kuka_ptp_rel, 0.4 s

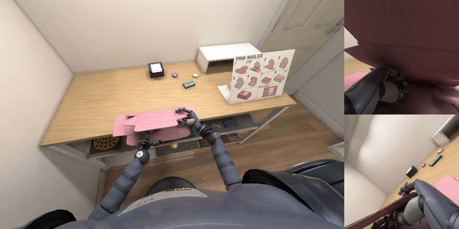R joints -13 8 1 100 109 -38 -16, 474 -106 889, 25 97 3, 96 -25 13, 44, tips 15 17 124, 24 76 125, 6 76 125, -10 40 66, -21 39 59. L joints -7 12 -36 101 -74 -29 126, 501 36 818, 68 -52 -52, -74 -46 -49, 3, tips 17 -39 124, 24 -57 125, 6 -57 126, -10 -40 66, -22 -39 60. Torso joints 712. Base. Head -10 55. Camera 120 -13 1413, 57 -10 -81, -18 -98 0

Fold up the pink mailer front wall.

R: PTP_REL {A1 -0.51, A2 -0.97, A3 0.86, A4 -1.11, A5 2.43, A6 -1.87, A7 -4.05}
R: GRIP(42.3)
L: PTP_REL {A1 0.00, A2 -0.01, A3 -0.04, A4 0.13, A5 0.16, A6 -0.07, A7 -0.23}
L: GRIP(13.7)
L: SET_thumb({thumb_x -0.8, thumb_y 1.2, thumb_z 0.0})
